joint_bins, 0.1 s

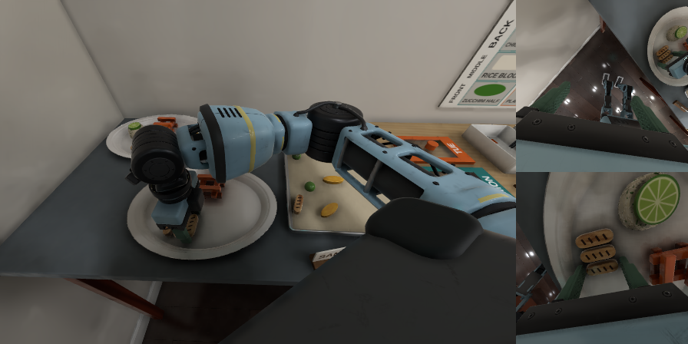R joints 110 19 -84 101 83 -94 26, 465 -34 20, 0 0 -100, 82 -58 0, 63. L joints 150 53 -80 112 125 -115 68, 374 256 310, -1 0 -100, 0 -100 0, 110. Torso joints 398. Base. Head -32 45. Camera 186 -43 424, 60 -37 -71, -53 -85 0

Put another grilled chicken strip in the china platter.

128 128 128 128 128 128 128 152 128 128 128 128 128 128 128 255 128 128 128 128 128 128
